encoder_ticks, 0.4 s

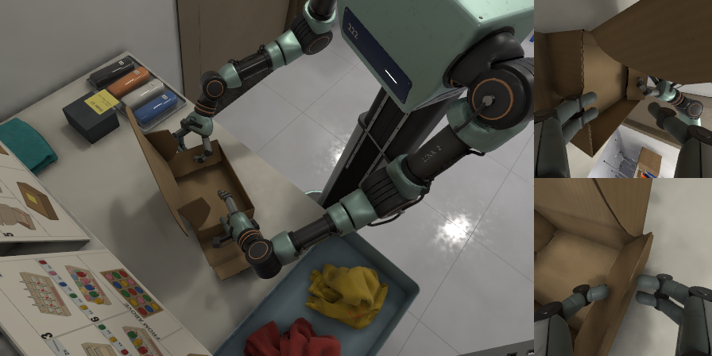R joints -11 11 84 44 -46 45, 452 -225 55, 50 38 -78, 48 -87 -12, 33, tips 0 -26 130, 12 24 130, -12 23 130. L joints 8 -4 62 59 -78 73, 432 -6 108, 2 -88 -48, 1 -48 88, 68, tips 0 43 142, 12 -43 143, -12 -42 143. Torso joints 921. Base. Camera 651 416 1080, -33 -40 -86, -88 45 12
1927,2177,3005,2548,1519,2565,33,0,-26,130,12,24,130,-12,23,130,2137,1999,2750,2724,1165,2880,68,0,43,142,12,-43,143,-12,-42,143,921,0,0,2048

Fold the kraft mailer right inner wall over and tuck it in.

1934,2169,3008,2491,1494,2477,12,0,-20,127,12,18,128,-12,19,129,2144,2002,2725,2735,1169,2864,78,0,43,142,12,-56,143,-12,-50,143,920,0,0,2048
